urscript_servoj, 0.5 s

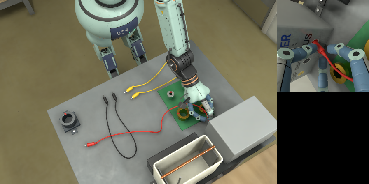R joints -3 42 107 -7 -23 -166, 635 50 51, 71 9 -70, -70 11 -70, 21, tips 0 -21 147, 15 9 146, -15 9 146. Torso joints 274. Base. Camera 901 -347 1028, -44 20 -87, 49 87 -5
servoj([-0.0562, 0.7398, 1.8595, -0.1177, -0.3979, -2.8937])
rq_move(217)
set_thumb([0.000, -0.021, 0.147])
set_index([0.015, 0.009, 0.146])
set_middle([-0.015, 0.009, 0.146])
set_torso([0.274])
set_base([0.000, 0.000, 0.0000])

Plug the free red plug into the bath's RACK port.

servoj([-0.0550, 0.6827, 1.8946, -0.1267, -0.3771, -2.8850])
rq_move(208)
set_index([0.018, 0.011, 0.147])
set_middle([-0.018, 0.011, 0.147])
